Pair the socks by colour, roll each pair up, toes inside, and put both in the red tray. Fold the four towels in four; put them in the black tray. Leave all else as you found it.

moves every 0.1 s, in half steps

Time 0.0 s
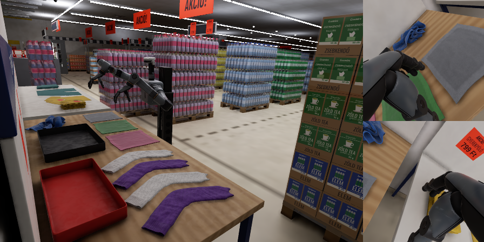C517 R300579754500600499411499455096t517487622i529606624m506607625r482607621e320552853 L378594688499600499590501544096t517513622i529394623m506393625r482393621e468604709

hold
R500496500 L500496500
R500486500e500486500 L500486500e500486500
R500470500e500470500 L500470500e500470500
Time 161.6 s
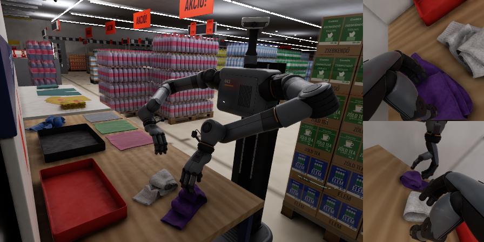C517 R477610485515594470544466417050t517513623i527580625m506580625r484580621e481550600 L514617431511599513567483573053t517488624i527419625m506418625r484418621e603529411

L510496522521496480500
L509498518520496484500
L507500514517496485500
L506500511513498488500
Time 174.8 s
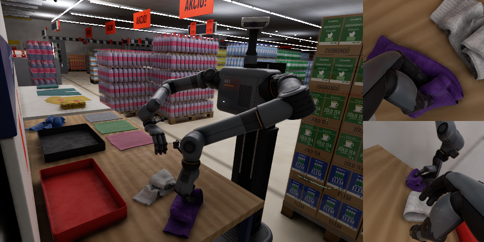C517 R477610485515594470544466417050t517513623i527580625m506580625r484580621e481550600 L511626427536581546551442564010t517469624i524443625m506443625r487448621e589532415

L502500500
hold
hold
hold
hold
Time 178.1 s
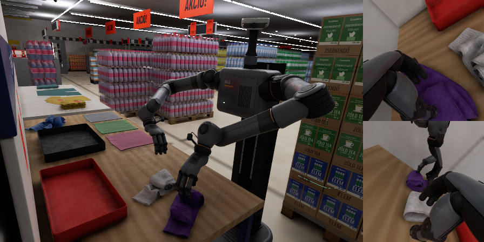C517 R477610485516594470544466417050t517513623i527580625m506580625r484580621e481550600 L509617424503600504562495579053t517488623i527419625m506418624r484418621e601530412

Re502500500 L510502510491494506500t500502500i500498500m500498500r500498500e498502500
L520502521481490512500i500497500
L521502525481488514500t500504500i500496500m500496500r500496500
L520502522481488512500t500502500i500498500m500498500r500498500
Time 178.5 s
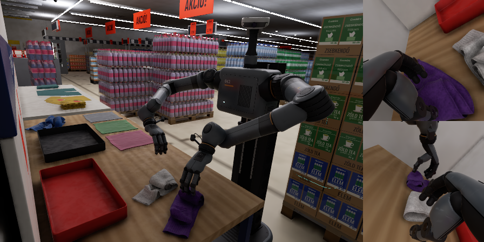C517 R477610485515594470544466417050t517513623i527580625m506580625r484580621e481550600 L512618427494600492555510583059t517491623i527415625m506415624r484415621e601532412

L517504518483490511500t500504500i500497500m500497500r500497500
L513504515486492509500t500502500
L510506512489494506500t500504500i500496500m500496500r500496500
L506506509493496503500
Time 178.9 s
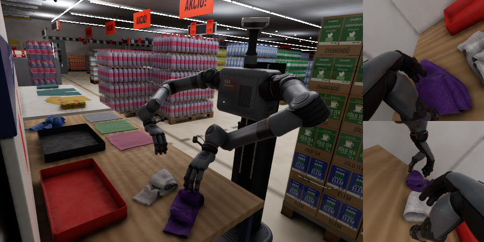C517 R477610485515594470544466417050t517513623i527580625m506580625r484580621e481550600 L515618430489598482550521584065t517494623i527412625m506412624r484412621e599537413

L504508503
L502510500
L500514500500500500500
L500520500
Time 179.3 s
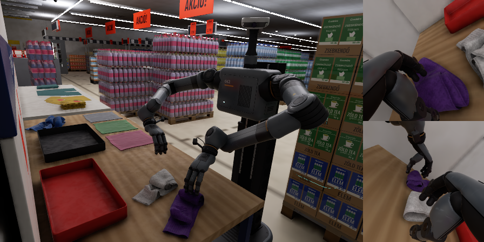C517 R477610485515594470544466417050t517513623i527580625m506580625r484580621e481550600 L515621430489598481549522584068t517495623i527411625m506411624r484411621e598538413

L500524500e493508503
L502526500e491510504
L500528500e493516505
L500528500e493516505
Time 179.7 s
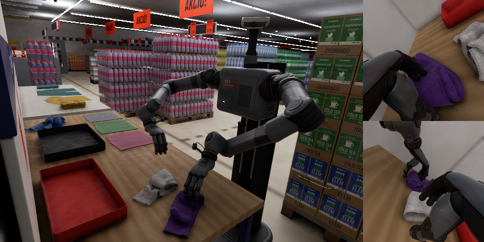C517 R477610485515594470544466417050t517513623i527580625m506580625r484580621e481550600 L515627430489598481549522584068t517495623i527411625m506411624r484411621e597541414

L500518500
hold
hold
Lt500498500i500503500m500503500r500502500
L500502498498500502500t500495500m500501500r501506500
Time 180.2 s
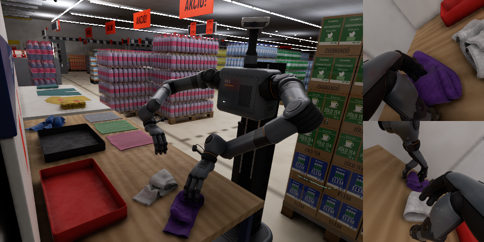C517 R477610485515594470544466417050t517513623i527580625m506580625r484580621e481550600 L515629430489598481549522584066t516495623i527412625m506412624r484412621e596542414

Lt501491500i500505500m500502500
L500502498t501490500i500504500m500502500r500505500
L498502498498500502500t501489500i500506500m500504500r500504500
Lt500494500m500504500r500504500
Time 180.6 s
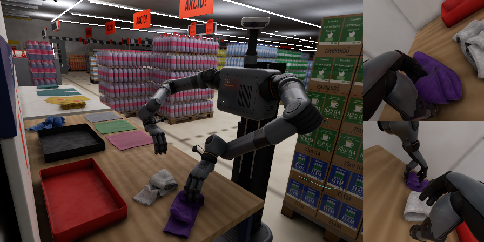C517 R477610485515594470544466417050t517513623i527580625m506580625r484580621e481550600 L515629430488597479549524584051t517484623i527417625m506415624r484418621e596543414

L500500498t500492499i500507500m500505500r500505500
L500500498498500502500t500493499i500506500m500506500r500505500
Lt500493499i500506500r500505500
Lt500494500i500506500m500505500r500505500
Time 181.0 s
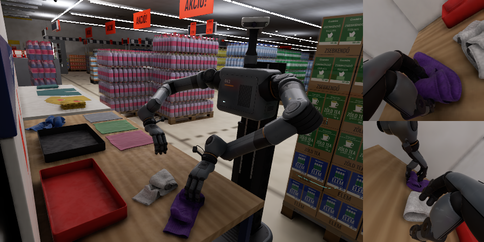C517 R477610485515594470544466417050t517513623i527580625m506580625r484580621e481550600 L515629430487597478549525584038t517476622i526424625m506421624r485423621e596543414

L498500500498500502500t500494499i500506499m500505499r500505500
Li500505499m500505499r500505500
L500502498t500495499i500505499m500505500r500505500
L500502498498500502500
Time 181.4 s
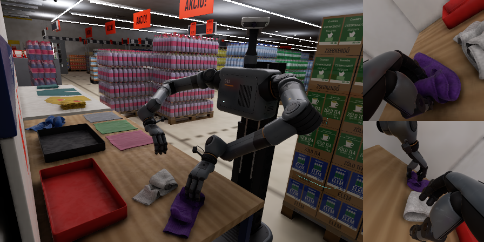C517 R477610485515594470544466417050t517513623i527580625m506580625r484580621e481550600 L514629429486596477548527583027t518471622i526429624m506426624r485429621e596544414

Lt500496500i500503500m500503500r500503500
L500500500498500502500t500496500i500503500m500503500r500503500
L498500500496500501500i500503500m500503500r500503500
Lt500496500i500504500m500504500r500503500
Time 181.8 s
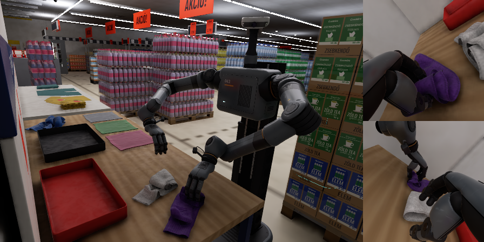C517 R477610485515594470544466417050t517513623i527580625m506580625r484580621e481550600 L514629429485596474548529583022t518468622i526431624m506429624r486432621e595544415

L500500498498500502500i500504500r500503500
L500500498498500502500t500496499i500504499m500503499r500503500
L500502498498500502500t500496499i500505499m500504499r500504500
L500502500498500502500t500496499
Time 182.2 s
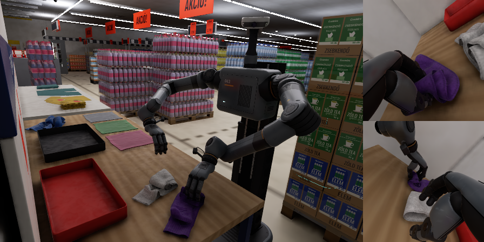C517 R477610485515594470544466417050t517513623i527580625m506580625r484580621e481550600 L514629429484595473548531582017t518466622i525434624m506432624r486435621e595545415

L498500500498500502500m500503500
L498500498498500502500t500496499
L500502498498500502500r500502499
Li500504499m500502500
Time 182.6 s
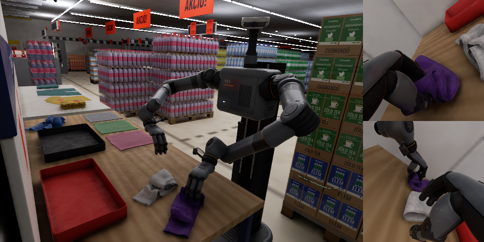C517 R477610485515594470544466417050t517513623i527580625m506580625r484580621e481550600 L514629429483594471547533581016t518466622i525434624m506433624r486437621e595545415

Lt500496499
Lr500501500
Lt500495499
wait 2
L498494498511500494500r500502500
L499486496523500486500m500502499
L497484495528500483500i500504499e510460490
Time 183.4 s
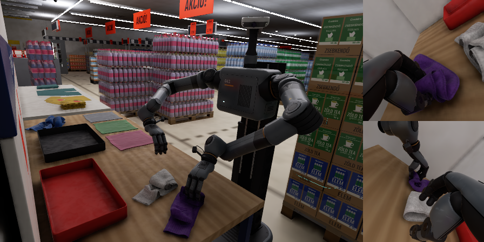C517 R477610485515594470544466417050t517513623i527580625m506580625r484580621e481550600 L514628428488597479549524584015t517465622i525435624m506434624r486438621e597542414

L497484495528500483500
L497484495526500485500
L499486496526500485500
L497486495528502485500
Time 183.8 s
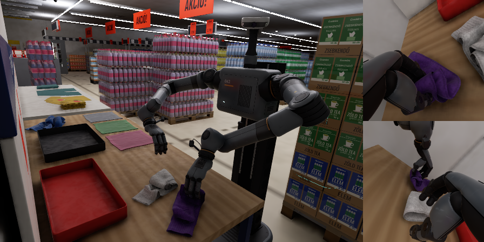C517 R477610485515594470544466417050t517513623i527580625m506580625r484580621e481550600 L514625428500600500550501586014t517466622i525435624m506435624r486438621e599535412

L497486495528502485500
L497486495526500483500
L497488495526500483500
L495488493526502485500e490476500
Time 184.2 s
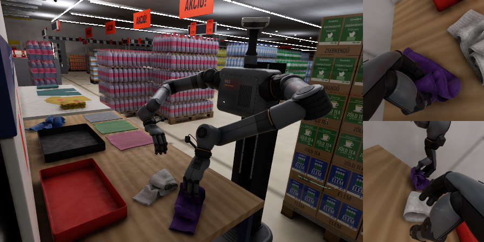C517 R477610485515594470544466417050t517513623i527580625m506580625r484580621e481550600 L514622428512597520550477583014t517466622i525435624m506435623r486438621e599530412

L497488493526502485500i500504500
L497490493526502485500
L495492493526502485500t500495499m500502500
L495494493524502484500i500504499r500501500
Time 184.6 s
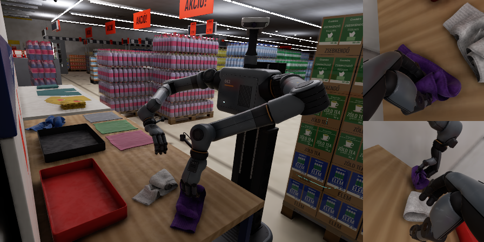C517 R477610485515594470544466417050t517513623i527580625m506580625r484580621e481550600 L513620427523590538548455576014t517466622i525436624m506435624r486438621e597527413

L495496493524502484500t500494499i500504499m500502500r500502500
L495500493524502483500i500505499m500502500
L494502491524502483500t501493498m500502500
L494506491524502483500m500503500r500502499
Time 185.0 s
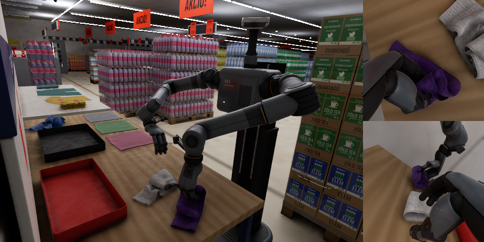C517 R477610485515594470544466417050t517513623i527580625m506580625r484580621e481550600 L512619426534577553542437565012t517465623i525437624m506436624r486440621e591530414

L496506491524504484500i500505499
L495504493519504488500
L493504493512502492500t500493498
L493504493505502497500t500492498m500502499r500502500
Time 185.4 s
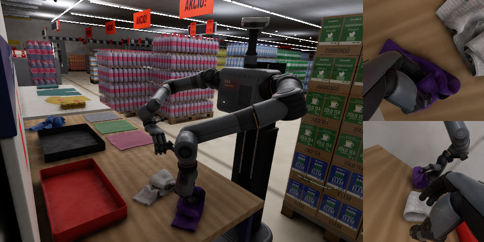C517 R477610485515594470544466417050t517513623i527580625m506580625r484580621e481550600 L511620425543565563537424554012t517465623i525437625m506437624r486441621e584534417

L496506491i500505498
L494506491500502500500
L494508491500502500500i500506499
L492510490500502500500
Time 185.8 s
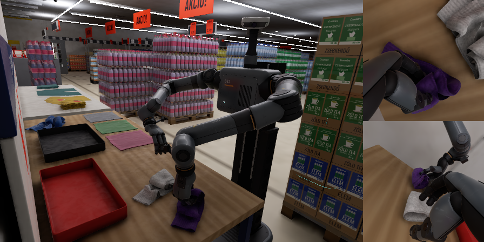C517 R477610485515594470544466417050t517513623i527580625m506580625r484580621e481550600 L510621423544565562537424553011t517465623i525437624m506438624r486442621e582536418

L492510488500502500500
L492512488500502500500m500502499
L492512488500502500500t501491497r500501500
L495508493m500503500
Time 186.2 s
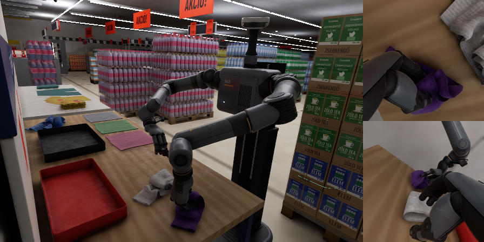C517 R477610485515594470544466417050t517513623i527580625m506580625r484580621e481550600 L508624420545564562538424552011t517465623i525438625m506438624r486442621e579539420

L498502498
hold
Lr500502500
Li499506498
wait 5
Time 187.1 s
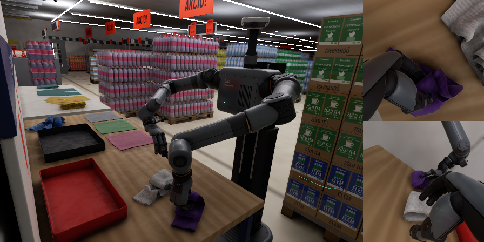C517 R477610485515594470544466417050t517513623i527580625m506580625r484580621e481550600 L508624420545565562538424552011t517465623i525438625m506439625r487443621e579539420

L498500498495500503500e507490497
L498500498488500508500e514482491
L498498498485500511500
L500498500485500511500
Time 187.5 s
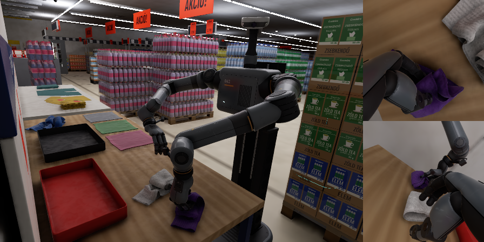C517 R477610485515594470544466417050t517513623i527580625m506580625r484580621e481550600 L507624419542571557542430557011t517465623i525438625m506439625r487443621e581536418

L500500498483500513500
L498502498481500514500
L498504498478500516500t500494499i500505499m500502499r500499499
L500504500476500517500t499500500i500502499m500500499r500496500
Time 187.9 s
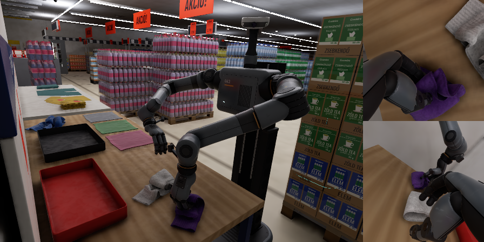C517 R477610485516594470544466417050t517513623i527580625m506580625r484580621e481550600 L507625418533583546549444567011t517465623i525437625m506438625r487443621e587533416

L502504500474500519500t499504501i500500499m500499500r499494500
L500504500473500521500t500505501i500499500m500498500r499494500e526488491
L500504500476500519500t500504500i500498500m500497500
L500504500478500516500t500504500i500498500m500497500r500497500
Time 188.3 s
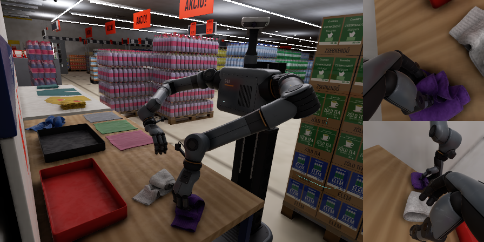C517 R477610485515594470544466417050t517513623i527580625m506580625r484580621e481550600 L506626417520594528555465576018t517471624i525436625m506436625r486436621e592531414

L498504498485500511500t500504500i500497500m500497500r500497500
L496502497491500506500t500504500
L497504495493500505500t500505500i500497500m500497500r500497500
L497502495495500503500t500504499
